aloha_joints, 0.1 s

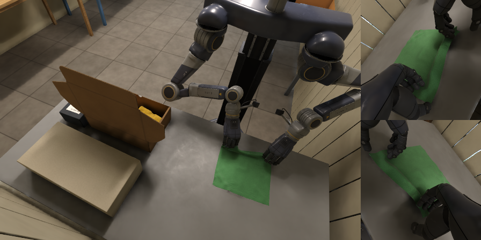R joints 29 34 -105 120 5 -90 59, 298 33 811, -5 -2 -100, 89 45 -6, 35, tips 15 22 124, 21 72 125, 4 72 125, -13 73 121, -27 75 109. L joints 96 77 -133 132 31 -39 33, 299 219 811, -5 2 -100, -89 46 5, 36, tips 15 -22 124, 21 -73 126, 4 -73 125, -12 -73 122, -28 -75 110. Torso joints 548. Base. Camera 858 -24 1642, -55 -21 -81, -40 92 4
[1.669, 1.350, -2.316, 2.301, 0.543, -0.682, 0.574, 0.37, 0.015, -0.022, 0.124, 0.021, -0.073, 0.126, 0.004, -0.073, 0.125, -0.012, -0.073, 0.122, -0.028, -0.075, 0.110, 0.505, 0.599, -1.826, 2.086, 0.086, -1.562, 1.028, 0.37, 0.015, 0.022, 0.124, 0.021, 0.072, 0.125, 0.004, 0.072, 0.125, -0.013, 0.073, 0.121, -0.027, 0.075, 0.109, 0.548, 0.000, 0.000, 0.000]

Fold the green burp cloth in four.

[1.701, 1.362, -2.274, 2.352, 0.545, -0.725, 0.606, 0.44, 0.015, -0.019, 0.124, 0.021, -0.075, 0.126, 0.004, -0.076, 0.125, -0.012, -0.075, 0.122, -0.028, -0.078, 0.109, 0.462, 0.592, -1.772, 2.124, 0.063, -1.634, 1.044, 0.43, 0.015, 0.018, 0.124, 0.021, 0.075, 0.125, 0.004, 0.075, 0.125, -0.013, 0.076, 0.121, -0.027, 0.078, 0.109, 0.548, 0.000, 0.000, 0.000]
